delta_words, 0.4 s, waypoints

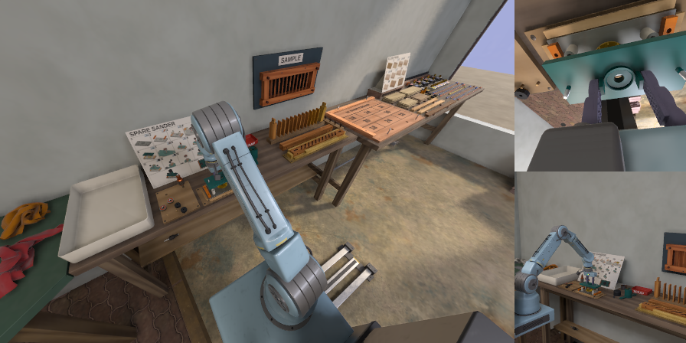R -198 603 585, 0 100 0, 84 0 54, 47. Base. Camera 685, 0 70 72, 100 0 0

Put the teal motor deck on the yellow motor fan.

R left 5 down 3 near 3 tipaway 0 close 9
